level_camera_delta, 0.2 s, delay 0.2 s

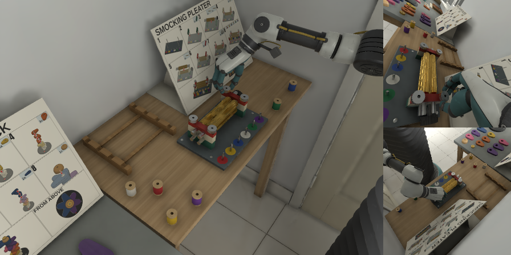R 137 695 873, -5 100 -2, -92 -5 -39, 21, tips 15 28 124, 24 65 125, 6 63 125, -10 40 66, -21 39 59. Base. Camera 789, 2 71 70, 100 -3 0

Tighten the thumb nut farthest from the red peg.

R500500500500500500481t504530489i498485495m499488495r500500495l501500497 B500500500
